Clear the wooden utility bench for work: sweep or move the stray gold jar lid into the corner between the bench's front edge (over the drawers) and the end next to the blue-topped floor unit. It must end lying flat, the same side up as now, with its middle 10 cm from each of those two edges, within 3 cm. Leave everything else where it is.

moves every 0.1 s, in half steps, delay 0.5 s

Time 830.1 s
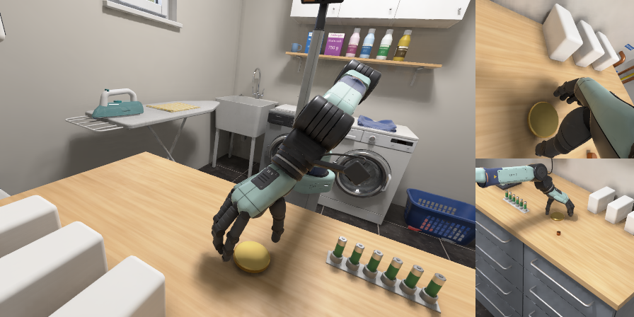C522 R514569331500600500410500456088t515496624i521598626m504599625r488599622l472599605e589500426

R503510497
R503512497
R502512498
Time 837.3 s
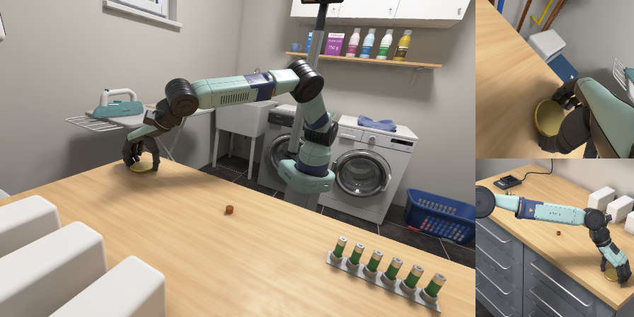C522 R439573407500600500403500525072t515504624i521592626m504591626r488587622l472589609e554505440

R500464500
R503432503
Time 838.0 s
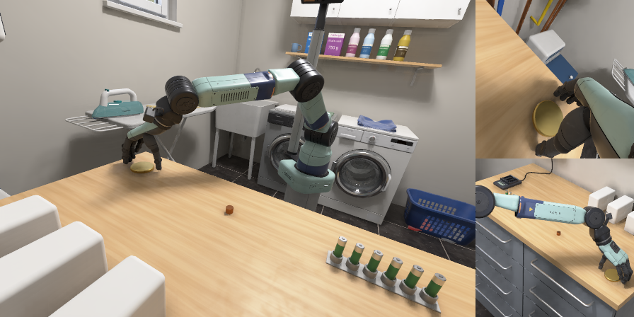C522 R439570407500600500403500525088t515496624i521598626m504599626r488599622l473597606e554504440

R520456513
hold
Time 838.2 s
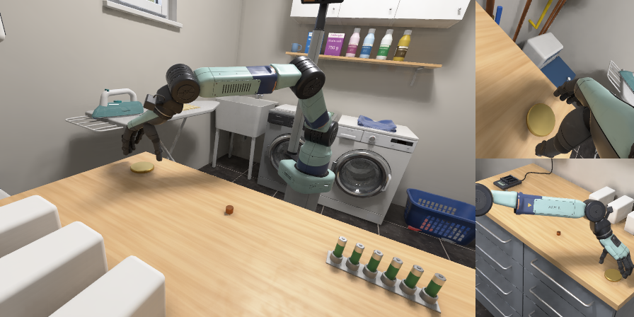C522 R440565407500600500403500525088t515496624i521598626m504599626r488599622l473597606e555502442

hold
hold
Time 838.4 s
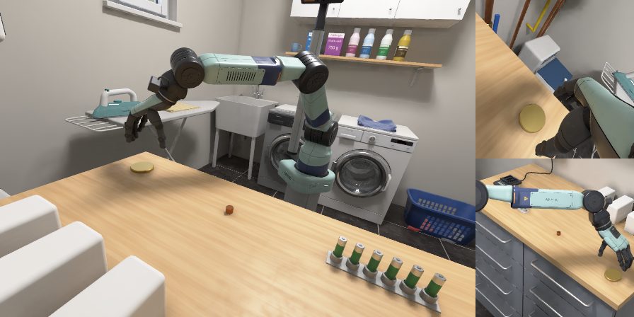C522 R442553409499600500403500525088t515496624i521598626m504599626r488599622l473597606e557498444

hold
hold
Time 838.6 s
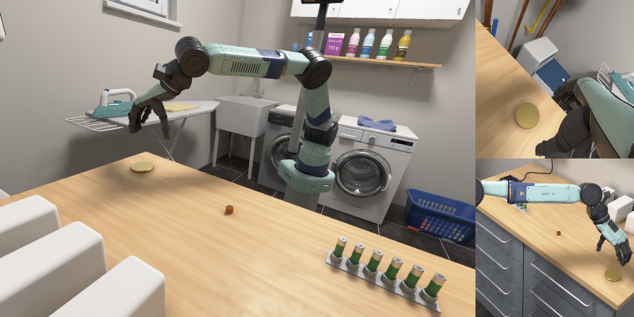C522 R445548410500600500403500525088t515496624i521598626m504599626r488599622l473597606e560494445

hold
hold
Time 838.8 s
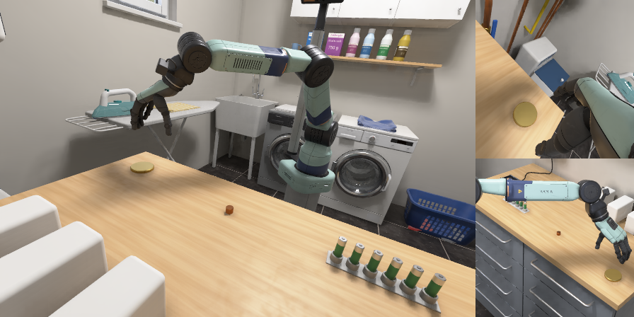C522 R446546411500600500403500525088t515496624i521598626m504599626r488599622l473597606e561493446

hold
hold
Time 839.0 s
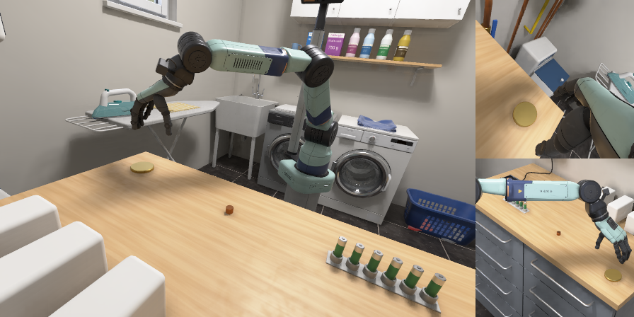C522 R446546411500600500403500525088t515496624i521598626m504599626r488599622l473597606e561493446

hold
hold
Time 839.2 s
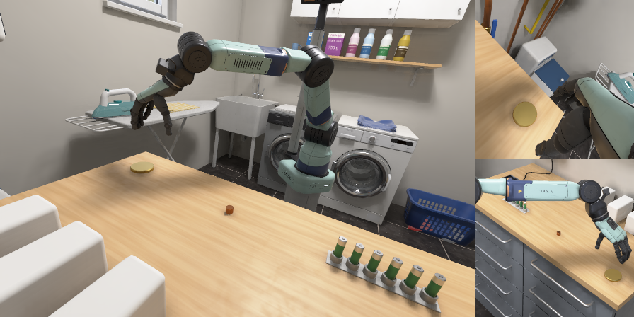C522 R446546411500600500403500525088t515496624i521598626m504599626r488599622l473597606e561493446

hold
hold
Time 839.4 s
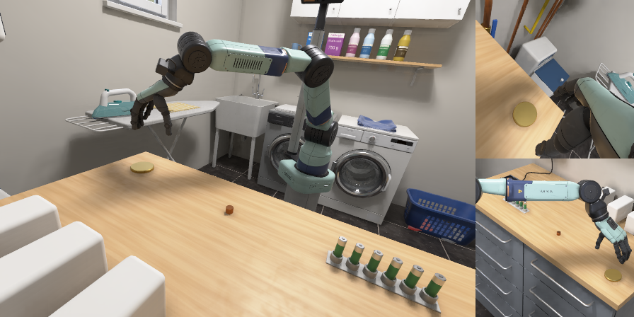C522 R446546411500600500403500525088t515496624i521598626m504599626r488599622l473597606e561493446

hold
hold
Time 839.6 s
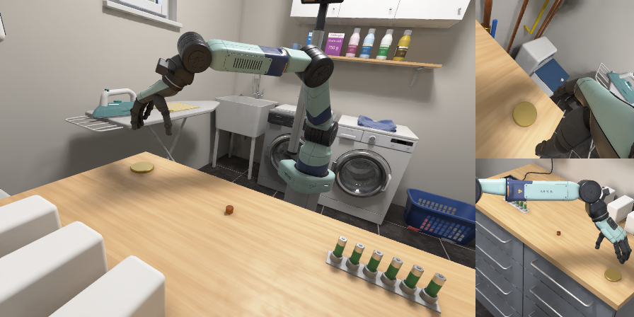C522 R446546411500600500403500525088t515496624i521598626m504599626r488599622l473597606e561493446

done
